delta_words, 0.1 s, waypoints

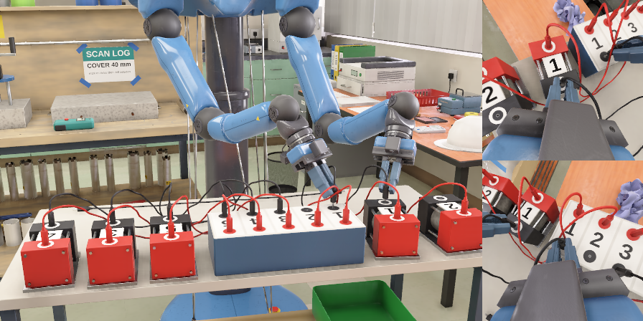R 201 429 1158, 45 76 -46, -72 0 -69, 13. L 345 435 1193, -29 76 -58, -89 0 45, 13. Base. Camera 1399, 0 29 96, 100 1 0

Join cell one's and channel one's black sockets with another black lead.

R right 1 down 10 tipleft 1 close 13 L down 4 tipaway 0 close 13 B500500500
